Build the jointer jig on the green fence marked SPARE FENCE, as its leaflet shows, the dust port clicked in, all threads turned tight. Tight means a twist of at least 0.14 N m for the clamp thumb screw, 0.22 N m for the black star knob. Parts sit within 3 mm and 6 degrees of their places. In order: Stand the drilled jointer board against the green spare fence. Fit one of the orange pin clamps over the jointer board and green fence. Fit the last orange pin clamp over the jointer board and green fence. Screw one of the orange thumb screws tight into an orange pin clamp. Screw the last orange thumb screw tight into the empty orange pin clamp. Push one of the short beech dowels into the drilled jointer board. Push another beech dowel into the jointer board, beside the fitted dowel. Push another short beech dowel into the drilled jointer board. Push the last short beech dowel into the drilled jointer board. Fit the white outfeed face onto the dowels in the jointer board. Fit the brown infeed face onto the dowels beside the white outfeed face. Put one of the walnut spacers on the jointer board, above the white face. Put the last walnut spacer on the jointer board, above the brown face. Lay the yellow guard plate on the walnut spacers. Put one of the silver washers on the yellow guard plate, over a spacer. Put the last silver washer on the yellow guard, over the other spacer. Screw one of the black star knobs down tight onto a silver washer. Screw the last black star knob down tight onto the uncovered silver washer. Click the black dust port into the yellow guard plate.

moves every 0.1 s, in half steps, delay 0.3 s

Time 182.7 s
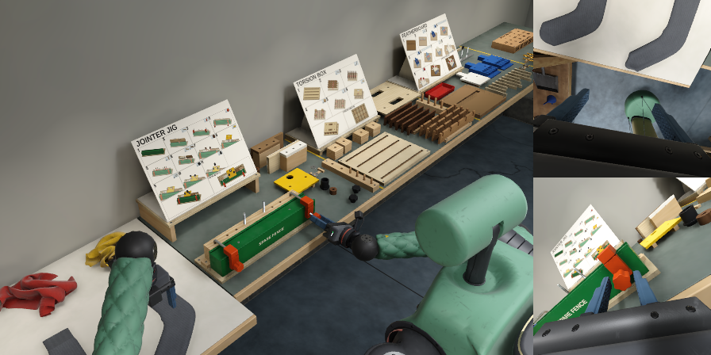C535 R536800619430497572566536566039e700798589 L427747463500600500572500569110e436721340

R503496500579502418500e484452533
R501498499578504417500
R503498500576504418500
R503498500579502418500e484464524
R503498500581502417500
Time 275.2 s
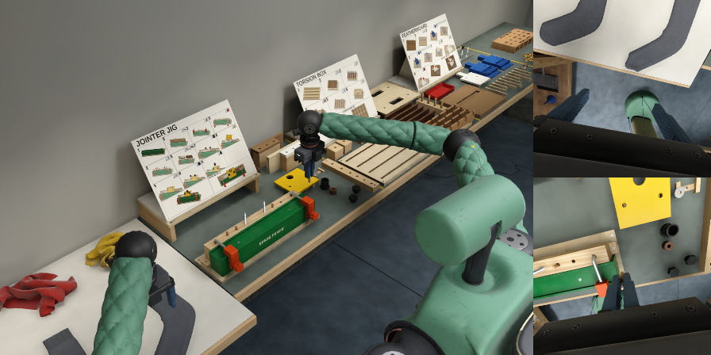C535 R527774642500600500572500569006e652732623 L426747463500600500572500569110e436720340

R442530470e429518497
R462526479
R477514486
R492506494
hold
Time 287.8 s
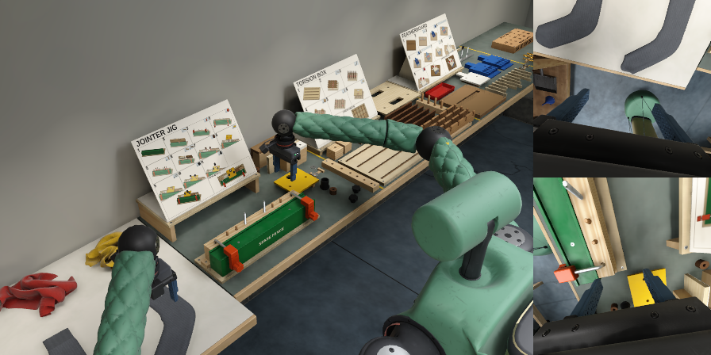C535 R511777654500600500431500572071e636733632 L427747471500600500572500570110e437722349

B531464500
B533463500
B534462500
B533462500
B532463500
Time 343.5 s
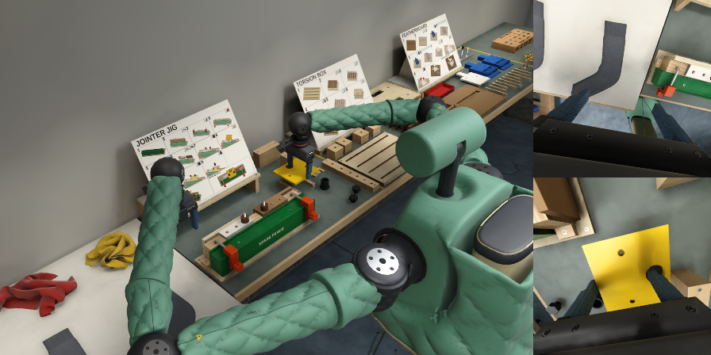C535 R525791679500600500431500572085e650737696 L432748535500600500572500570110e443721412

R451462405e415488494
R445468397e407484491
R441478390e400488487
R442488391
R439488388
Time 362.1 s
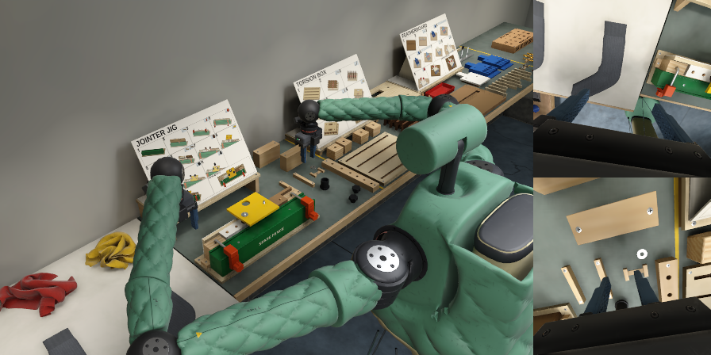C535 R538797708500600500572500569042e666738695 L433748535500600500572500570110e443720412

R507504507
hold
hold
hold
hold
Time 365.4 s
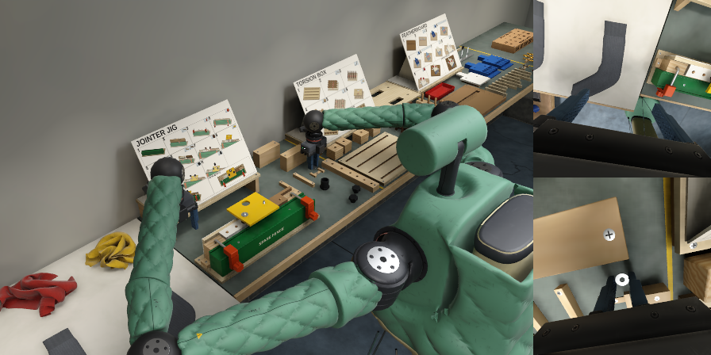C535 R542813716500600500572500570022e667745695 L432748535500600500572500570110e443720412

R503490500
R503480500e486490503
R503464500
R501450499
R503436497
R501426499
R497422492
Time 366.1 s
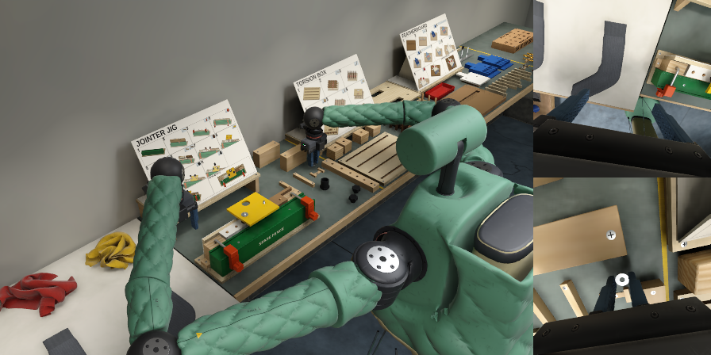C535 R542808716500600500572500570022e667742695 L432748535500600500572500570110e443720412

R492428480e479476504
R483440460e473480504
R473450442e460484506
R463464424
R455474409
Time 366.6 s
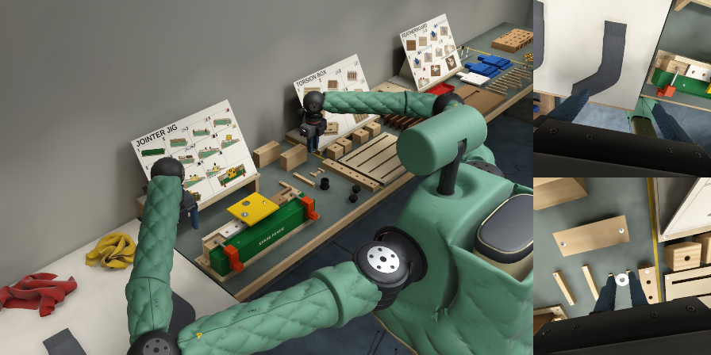C535 R540788711500600500572500570022e666735695 L432748535500600500572500570110e443720412

R449478398
R451488394e426498503
R448488394e422498501
R446486392e421498500
R448488391
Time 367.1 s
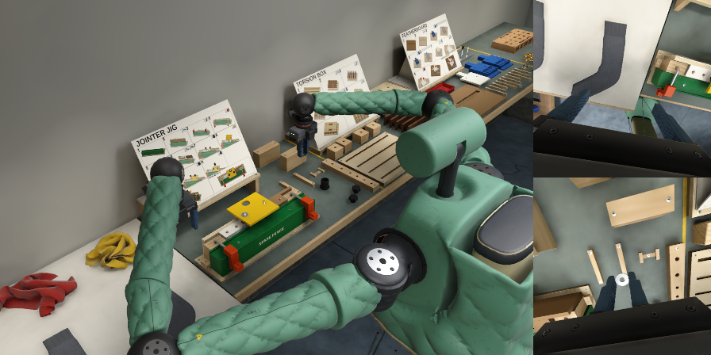C535 R527781687500600500572500570022e653733696 L432748535500600500572500570110e443721412

R448486394
R448486394
R449486392e405500487
R448486391e401494483
R448488391e400494479
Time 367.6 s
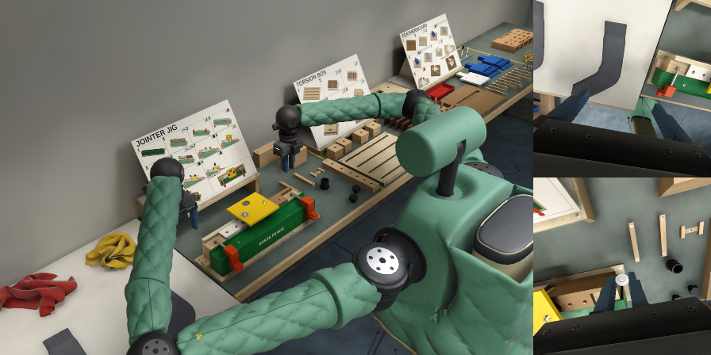C535 R511778657500600500572500570022e632732695 L432748535500600500572500570110e443721412

R451492397
R453494405
R462498419
R473498439
R483500460
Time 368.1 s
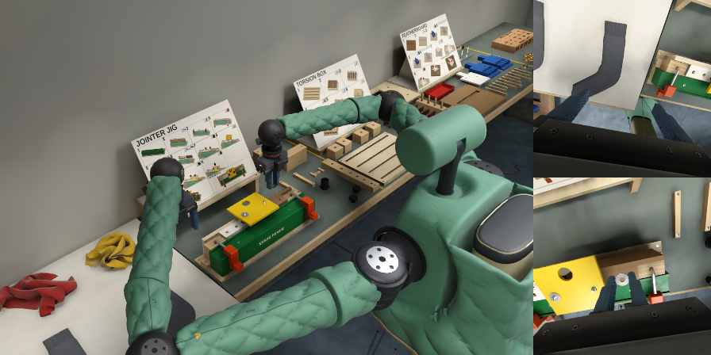C535 R497776628500600500572500570022e607731690 L432748535500600500572500570110e443720412

R490500476
R499500487
R501498496
hold
hold
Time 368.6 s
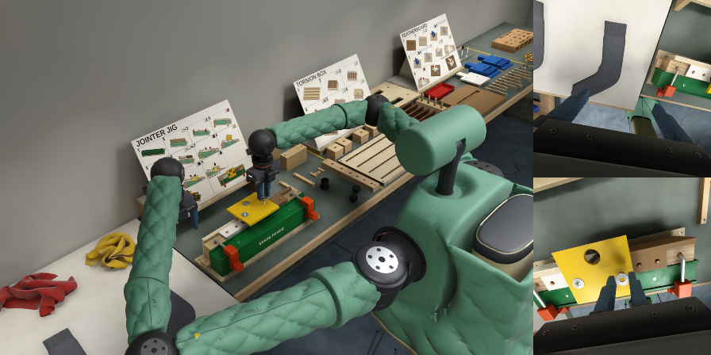C535 R491777618500600500572500570022e597731686 L432748535500600500572500570110e443720413

hold
hold
hold
R504496501
hold
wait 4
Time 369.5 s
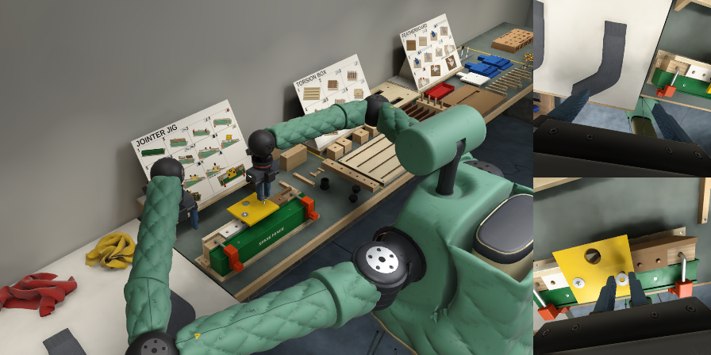C535 R491777618500600500572500570022e597731687 L432748535500600500572500570110e443720412

hold
R503500500
R504502499500502500500
R504506499e490500496
R503508500e493504496
R503510500 Le494502511
R503512500
R506518500
R503508500e494504497
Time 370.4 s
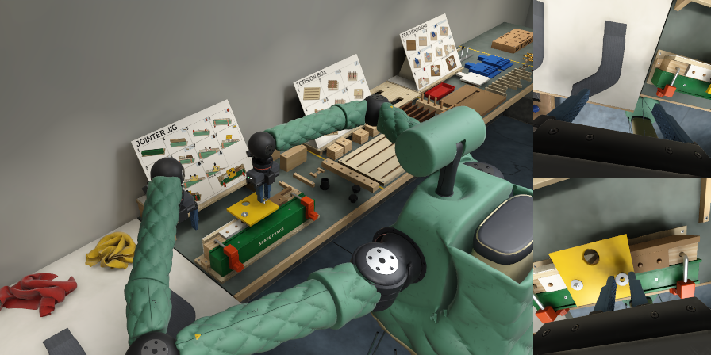C535 R491779618500600500572500569022e598732687 L432747535500600500572500570110e443719413

R503508500e492502497 Le496498507
R503502500
hold
hold
hold
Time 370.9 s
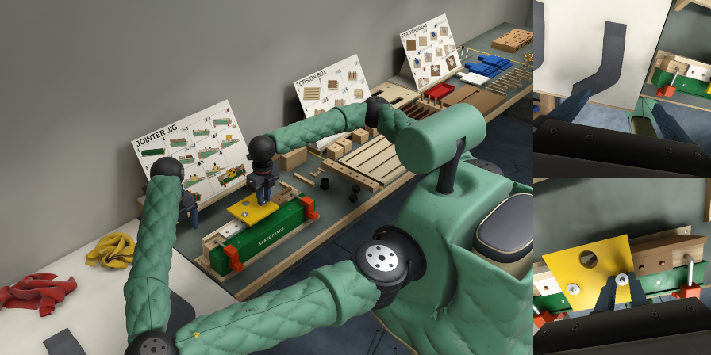C535 R492782618500600500572500569022e598733687 L432747535500600500572500570110e443719412

hold
R503498500500500500513
hold
hold
hold
hold
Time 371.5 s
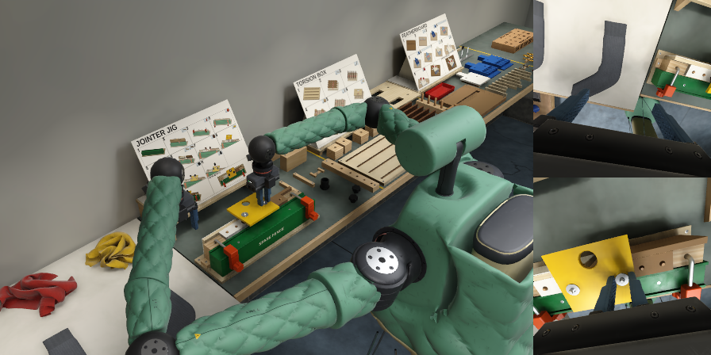C535 R492783618500600500572500569036e598733687 L432748535500600500572500570110e443720413

hold
R503490500
R504480501
R508470503500494500500
R518468504500486500512
R534470511500474500500
R548474520500460500500
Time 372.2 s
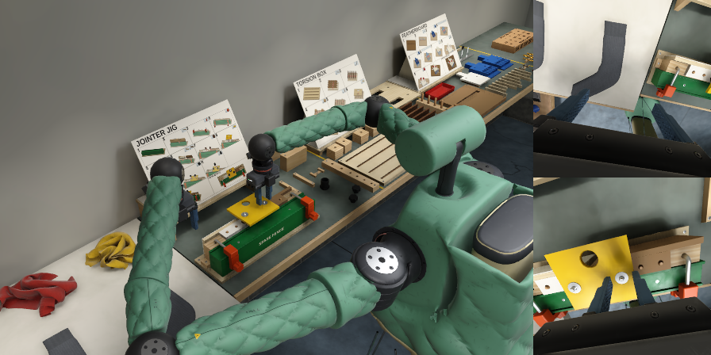C535 R492779619500600500571500570035e598732687 L432748535500600500572500570110e443720413

R566486530500442500500
R578500535500430500500e575508524
R590512540500420500500e589510524
R595518541500414500500
R595522541500414500500
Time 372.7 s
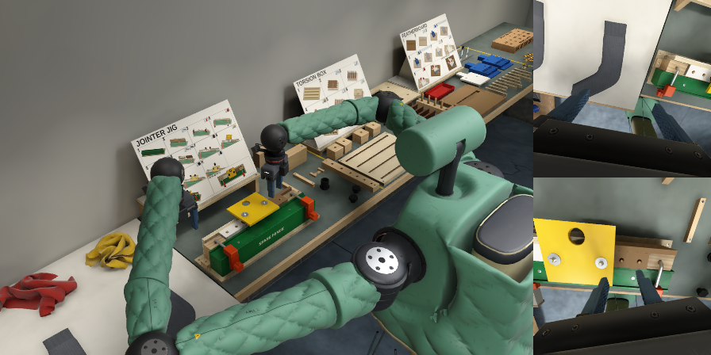C535 R506775625500600500534500594047e613731692 L432748535500600500572500570110e443720413

R598526541500412500500
R596524542500412500500
R593526542501414499500e599514503
R592530541501414499500e600510499
R593532540501410499500e609512496
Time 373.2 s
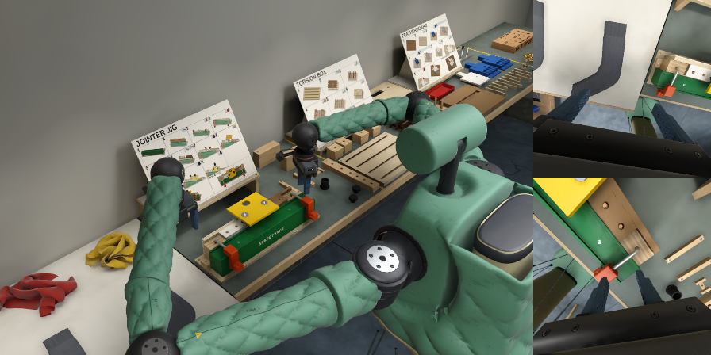C535 R532782636499600500454500589047e643735696 L432748535500600500572500570110e443719412

R593534540500412500500e607510489
R593538540499414499500e609512485
R590534540500414500500e603506479
R585534537500418500500
R572528533501432499500
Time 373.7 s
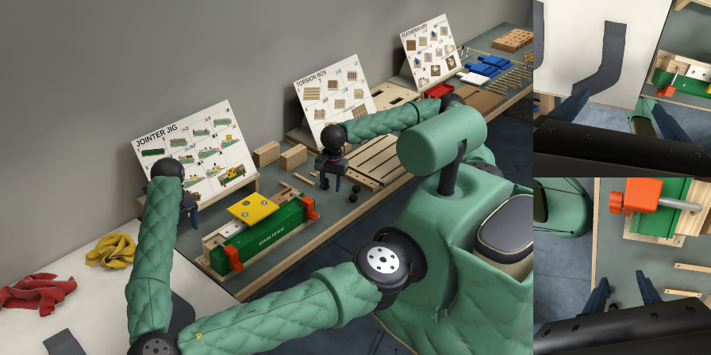C535 R557791647500600500404500527047e674737694 L433748535500600500572500570110e443720412

R557522525501446499500
R542516517500460500500
R527508510500474500500
R513502504500488500500
hold
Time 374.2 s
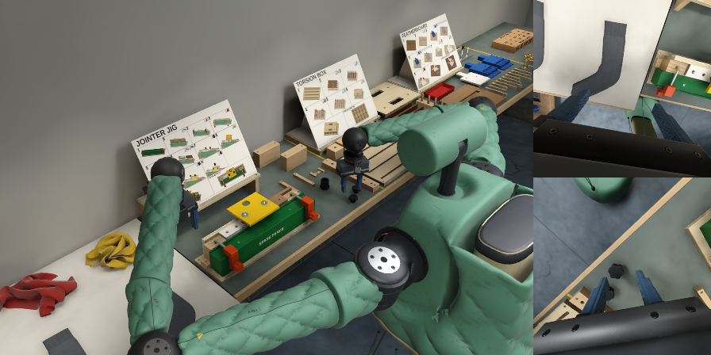C535 R574799655500600500405500468047e696738688 L433748535500600500572500570110e443720412

R503498500
hold
hold
hold
hold
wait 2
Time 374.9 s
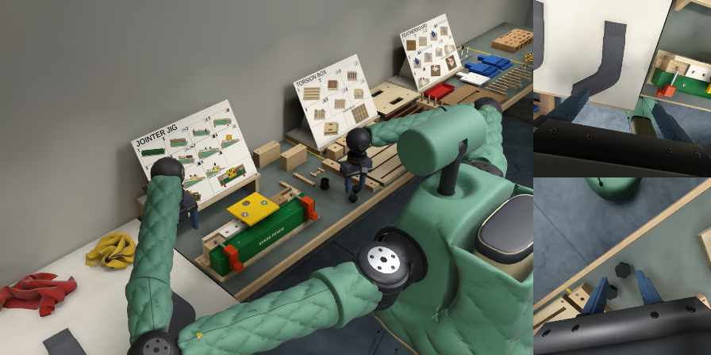C535 R576800656500600500407500463047e698738687 L432748535500600500572500570110e443720413

hold
R501498499
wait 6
R501506499
R501514499
R501522499
R501526499501500501500
R501528499
R501528499
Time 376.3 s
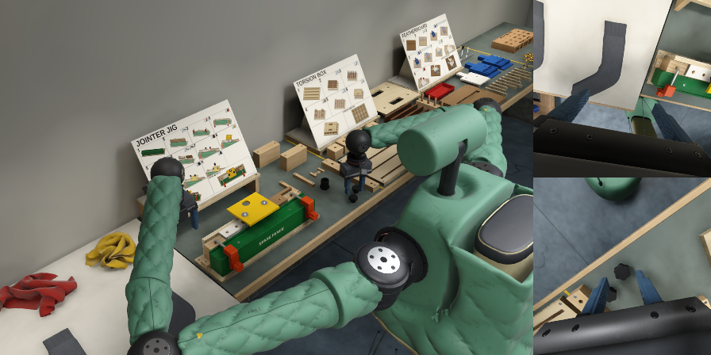C535 R576802656500600500407500463047e698739687 L432748535500600500572500570110e443720413

R503522500
R503512500
R501504499
hold
hold
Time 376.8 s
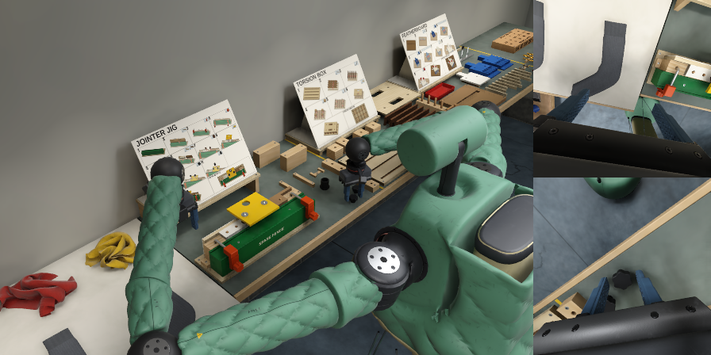C535 R576809656500600500407500463047e697742687 L432748535500600500572500570110e443720413

R503498500500500500467
hold
hold
hold
hold
R501496499
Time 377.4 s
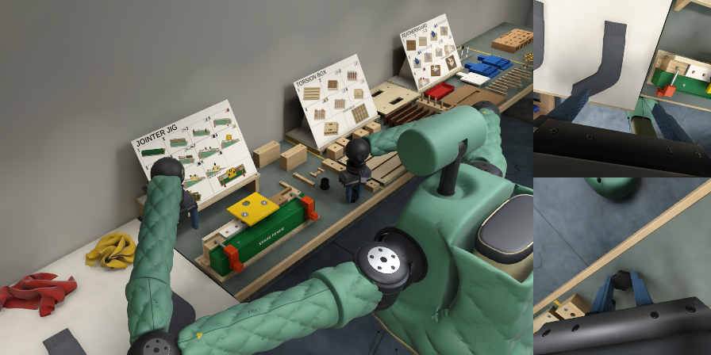C535 R576810656500600500407500463028e697742687 L432748535500600500572500570110e443720413

hold
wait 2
R503490500
R503478500e492490503
R501464499e493484504
R500450500
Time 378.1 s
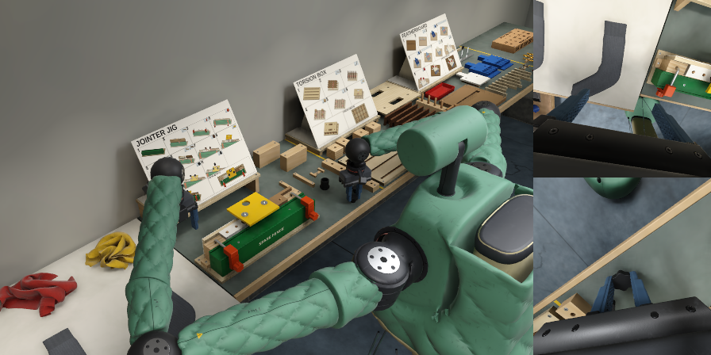C535 R576809656500600500407500463028e697742687 L432748535500600500572500570110e443720413

R503436500
R500424500
R490424493500496500500
R476430484500490500500
R456442476500482500500e434482524 Le494500511
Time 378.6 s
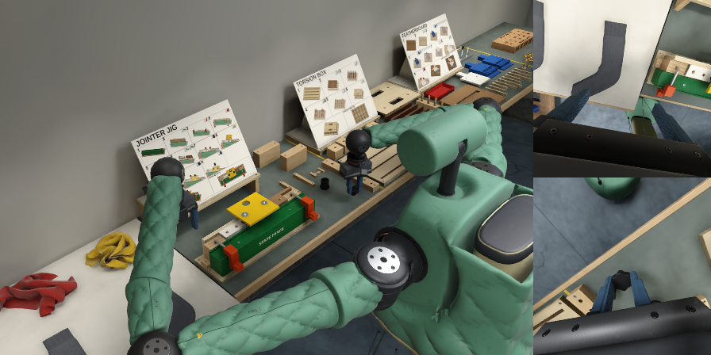C535 R576797656500600500407500463028e698736687 L432748535500600500572500570110e443720413

R438454466499474499500e411486530
R419468456500466500500e387490531
R405478448500460500500
R398482443500458500500
R394484439499456501500
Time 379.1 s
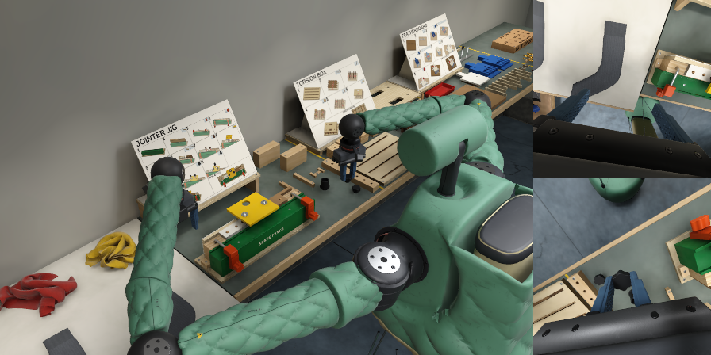C535 R564781650500600500415500448028e678732693 L432748535500600500572500570110e443721413

R393486441500456503500e353496506
R397486442500456503500
R394486439499456501500
R394488442500456500500
R393486443501456501500e363496476
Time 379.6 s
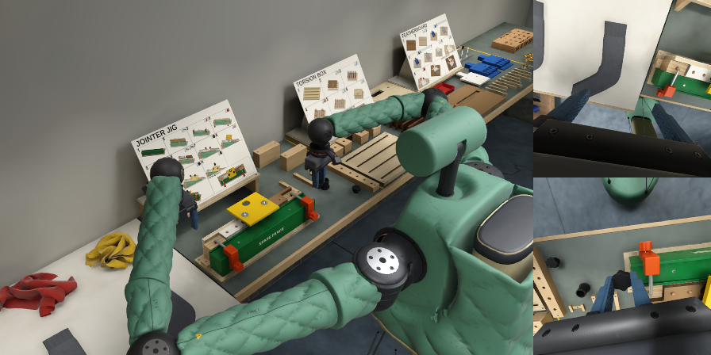C535 R534777634500600500442500418028e640730696 L432748535500600500572500570110e443721413

R393484441500456503500e368494467
R393484441500454503500e371498462
R395488443500456503500e377500456
R402490448499460501500e388498453 Le496496510
R412492452499462501500
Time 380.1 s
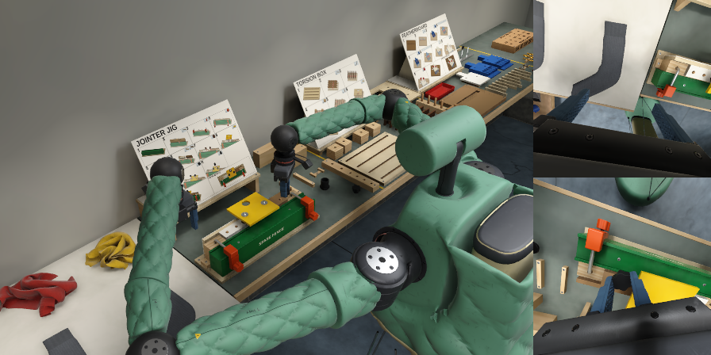C535 R504774618500600500481500402028e603729689 L432748535500600500572500570110e443720412

R428496459500468503500
R446498469501478501500
R467502482501486501500
R482502490499490501500
R494500497499496501500
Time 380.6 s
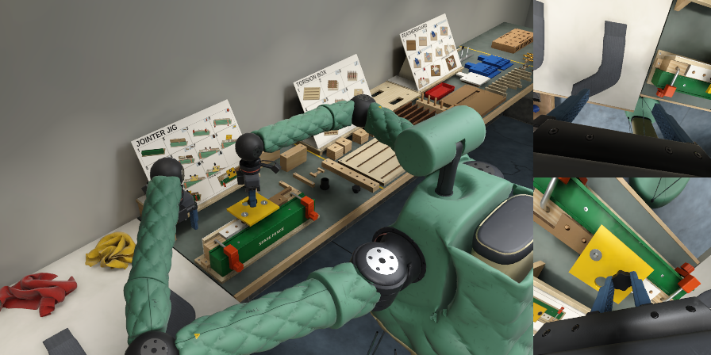C535 R479773604500600500516500401028e580728678 L432748535500600500572500570110e443719413

hold
hold
hold
R503498500
hold
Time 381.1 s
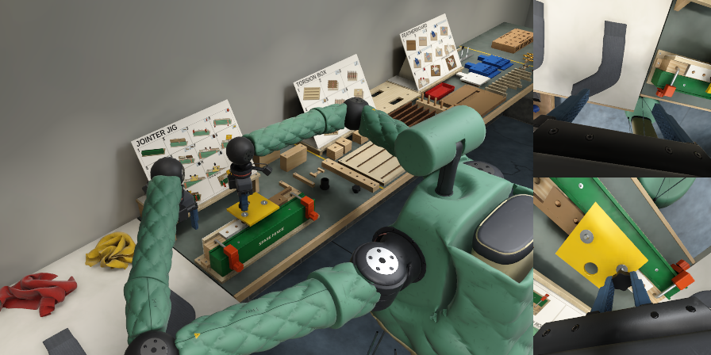C535 R475774602500600500522500402028e577729676 L432748535500600500572500570110e443719413

hold
hold
hold
hold
R506496500
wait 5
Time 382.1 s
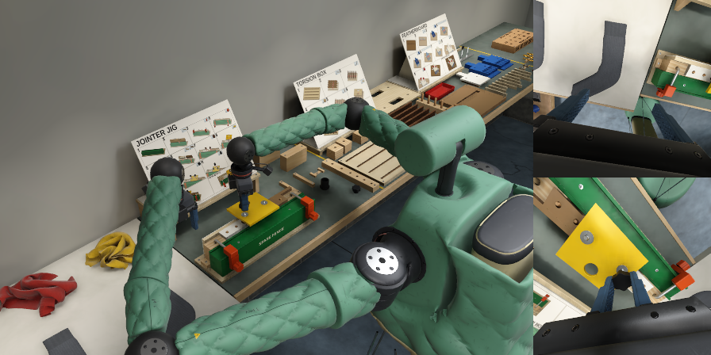C535 R475774602500600500522500402028e578729676 L432748535500600500572500570110e443719413

hold
R503498500
R503500500
R503502500
R503504500501500499500
R503508500
R503510500
R503508500
R503506500
R504504499
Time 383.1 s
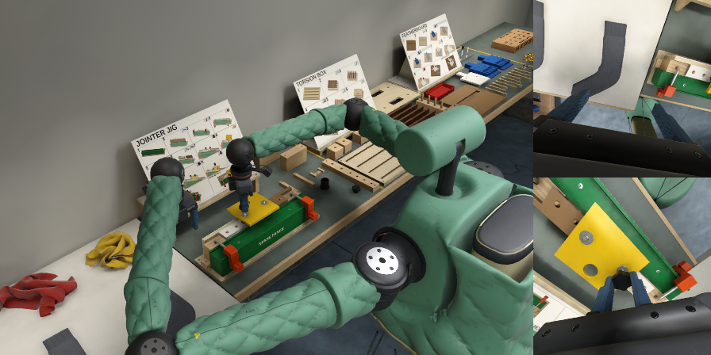C535 R475776603501600500522500402028e577730676 L432748535500600500572500570110e443719413

hold
hold
hold
R501500501500546500500e493502496
R501500501500592500500
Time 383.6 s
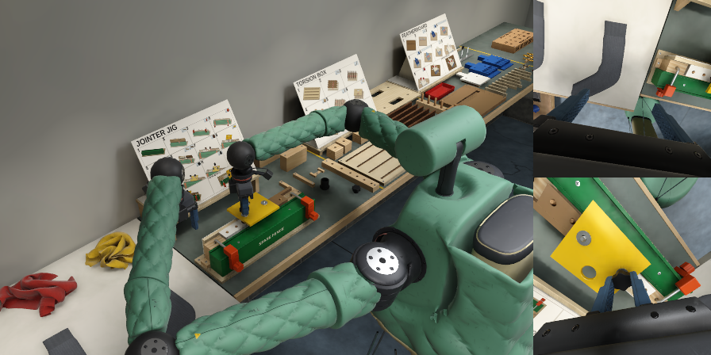C535 R475778602500600500522500402028e577731676 L432748535500600500572500570110e443719413

R501500501500610500500e493504496
R501500501500612500500
R501500501501610501500
R503500500503610500500e490500496
R503500503501612499500
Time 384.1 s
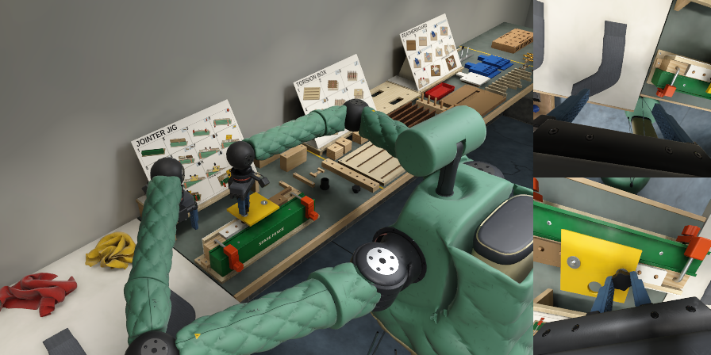C535 R475778602501600500450500414028e577730676 L432748535500600500572500570110e443720413

R503500503500612500500
R503500503503610500500e490500496
R504500501503612500500
R503500503501612499500
R503500503501610499500e490504496
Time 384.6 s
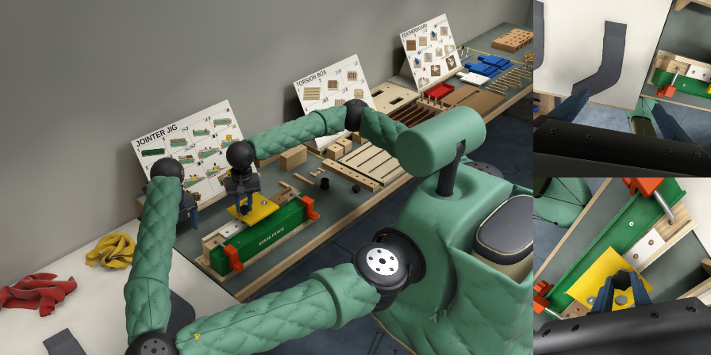C535 R475778602501600500400501499028e577730676 L432748535500600500572500570110e443720413

R504500501501610499500
R504500501501608499500
R504500501501612499500e490502496
R504500501501610499500
R504500501501610499500
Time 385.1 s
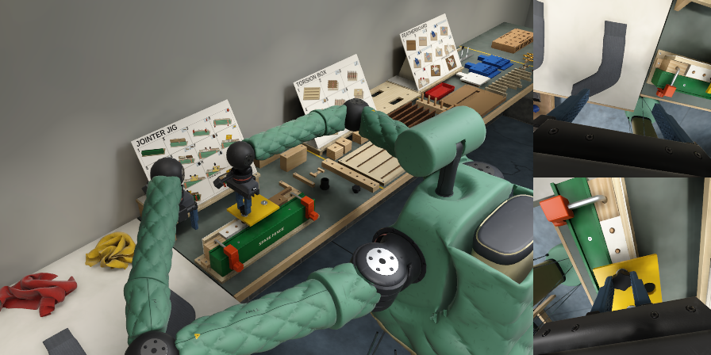C535 R475778602500600500449500586028e578730676 L432748535500600500572500570110e443720413

R504500501501608499500e490504496
R504500501501610499500
R504500501501612499500e492498494
R504500501500612500500
R504500501500610500500
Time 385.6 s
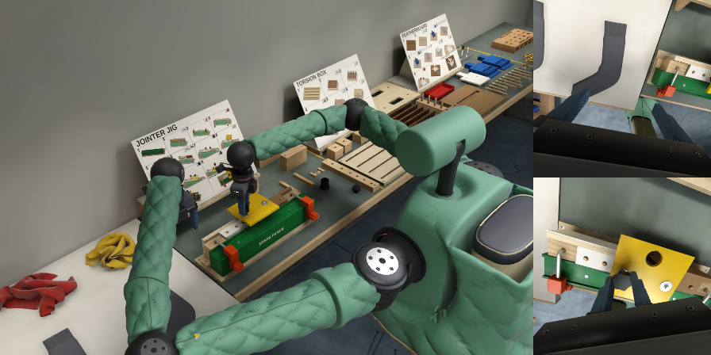C535 R475778602500600500547500588028e578729676 L432748535500600500572500570110e443719413

R504500501501612499500e492504494
R503500500500612500500
R503500500500606500500e492504494
R503500500500570500500
R503500500500530500500
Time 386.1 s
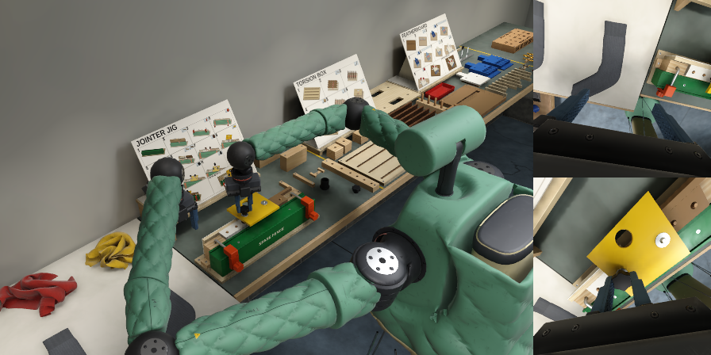C535 R475778602500600500600500502028e578729677 L432748535500600500572500570110e443719413

hold
hold
R503500500500500500514
hold
hold
hold
